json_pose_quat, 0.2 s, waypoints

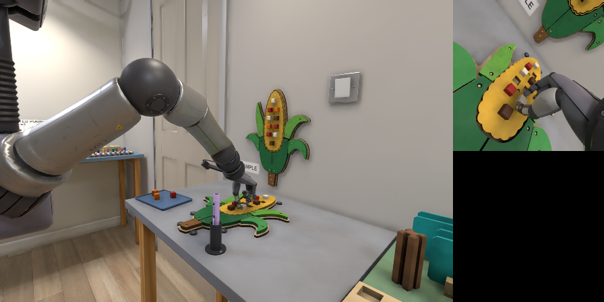R 590 -192 30, 0 1 -100, 100 -2 0, 11, tips 13 23 104, 12 56 106, 6 36 60, -9 33 55. Base. Camera 99 -676 286, 65 75 -13, 76 -65 2
{"arm": {"position": [0.590, -0.192, 0.030], "rotation": [0.002, -0.713, -0.701, -0.004], "gripper": 0.011, "thumb": [0.013, 0.023, 0.104], "index": [0.012, 0.056, 0.106], "middle": [0.006, 0.036, 0.060], "ring": [-0.009, 0.033, 0.055]}, "base": [0.000, 0.000, 0.000]}

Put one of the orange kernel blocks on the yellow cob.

{"arm": {"position": [0.590, -0.191, 0.042], "thumb": [0.012, 0.023, 0.104], "middle": [0.006, 0.036, 0.062]}}
